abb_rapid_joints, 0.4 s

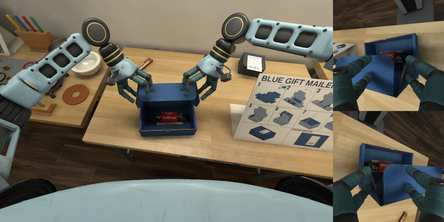R joints 98 44 -107 94 129 -74 -61, 433 -102 217, -33 44 -84, -11 86 50, 58, tips 19 -37 131, 19 37 131, -19 38 131, -19 -39 131. L joints 60 40 -58 97 101 -94 -45, 425 88 216, -31 -46 -83, 7 86 -50, 58, tips 18 37 131, 19 -37 131, -19 -37 131, -19 39 131. Torso joints 769. Base. Head 0 60. Camera 120 0 632, 49 0 -87, -1 -100 0
T_ROB_R: MoveAbsJ [98.4,43.6,-107.1,94.0,129.3,-73.8,-61.1], vmax, fine, tool0;
T_ROB_R: g_MoveTo 58.2;
T_ROB_R: Set_thumb [18.6,-37.1,130.8];
T_ROB_R: Set_index [18.6,37.3,130.9];
T_ROB_R: Set_middle [-18.6,37.5,131.1];
T_ROB_R: Set_ring [-18.6,-38.6,130.8];
T_ROB_L: MoveAbsJ [60.4,40.1,-58.2,97.3,101.4,-93.6,-45.5], vmax, fine, tool0;
T_ROB_L: g_MoveTo 57.6;
T_ROB_L: Set_thumb [18.3,37.1,130.8];
T_ROB_L: Set_index [18.6,-36.7,130.9];
T_ROB_L: Set_middle [-18.6,-37.1,130.9];
T_ROB_L: Set_ring [-18.6,39.2,130.8];
Set_torso [769.3];
Set_base [0.0,0.0,0.0];
Set_head [-0.5,60.5];

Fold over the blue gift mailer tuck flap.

T_ROB_R: MoveAbsJ [101.2,50.2,-113.9,117.1,109.5,-59.7,-54.9], vmax, fine, tool0;
T_ROB_R: g_MoveTo 58.7;
T_ROB_R: Set_thumb [18.6,-36.5,130.7];
T_ROB_R: Set_index [18.6,37.7,131.2];
T_ROB_R: Set_middle [-18.6,37.2,131.3];
T_ROB_R: Set_ring [-18.6,-35.8,131.7];
T_ROB_L: MoveAbsJ [54.2,47.2,-62.6,118.5,86.7,-85.3,-44.7], vmax, fine, tool0;
T_ROB_L: g_MoveTo 57.8;
T_ROB_L: Set_thumb [18.3,36.9,130.8];
T_ROB_L: Set_index [18.6,-36.9,130.8];
T_ROB_L: Set_middle [-18.6,-37.1,131.2];
T_ROB_L: Set_ring [-18.6,36.2,130.8];
Set_torso [766.8];
